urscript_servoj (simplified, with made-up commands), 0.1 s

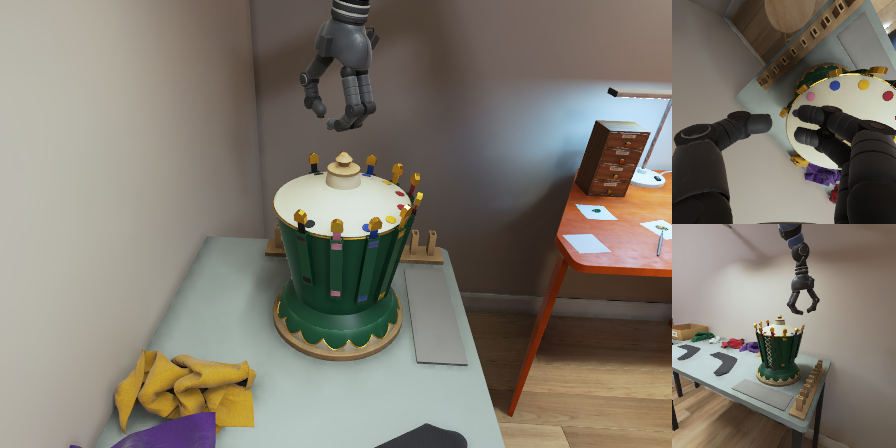R joints 125 17 -123 93 -61 22 -6, 867 -29 352, 18 3 -98, -97 16 -18, 27, tips 0 -26 159, 15 24 160, -15 24 160. Torso joints 719. Base. Camera 371 604 619, 51 -68 -52, -79 -61 3
servoj([2.1788, 0.2901, -2.1500, 1.6189, -1.0719, 0.3857, -0.0982])
rq_move(210)
set_thumb([0.000, -0.026, 0.159])
set_index([0.015, 0.024, 0.160])
set_middle([-0.015, 0.024, 0.160])
set_torso([0.719])
set_base([0.000, 0.000, 0.0000])

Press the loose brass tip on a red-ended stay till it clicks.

servoj([2.2404, 0.4115, -2.1300, 1.8377, -0.9508, 0.3086, -0.3381])
set_thumb([0.000, -0.025, 0.159])
set_base([0.000, 0.000, 0.0003])
